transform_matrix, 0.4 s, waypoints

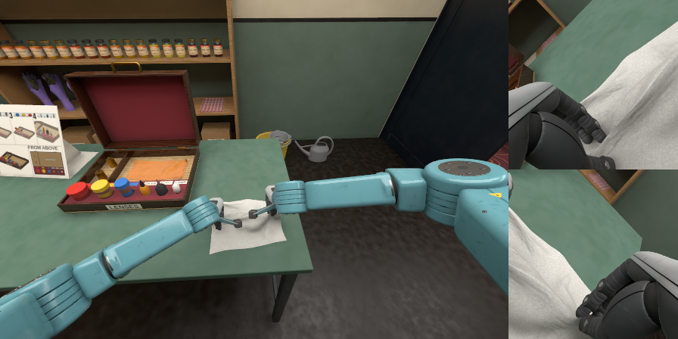R 504 -96 68, 0 0 -100, 100 0 0, 0, tips 13 41 122, 22 50 125, 4 51 126. L 513 79 15, 0 -1 -100, -100 0 0, 23, tips 15 -29 125, 21 -60 126, 4 -72 125. Base. Head -5 42. Camera 130 -7 595, 74 -6 -67, -9 -100 0
right matrix: -0.003 1.000 0.001 0.504 1.000 0.003 0.000 -0.096 0.000 0.001 -1.000 0.068; gripper: 0.000; thumb: 0.013 0.041 0.122; index: 0.022 0.050 0.125; middle: 0.004 0.051 0.126
left matrix: 0.003 -1.000 -0.004 0.513 -1.000 -0.003 -0.005 0.079 0.005 0.004 -1.000 0.015; gripper: 0.023; thumb: 0.015 -0.029 0.125; index: 0.021 -0.060 0.126; middle: 0.004 -0.072 0.125
base: 0.000 0.000 0.000
head: -0.086 0.734

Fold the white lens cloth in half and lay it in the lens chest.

right thumb: 0.018 0.065 0.111; index: 0.019 0.031 0.116; middle: 0.005 0.041 0.120
left matrix: 0.004 -1.000 -0.008 0.513 -1.000 -0.004 -0.004 0.080 0.004 0.008 -1.000 0.012; gripper: 0.019; thumb: 0.016 -0.029 0.124; index: 0.021 -0.057 0.125
head: -0.084 0.733
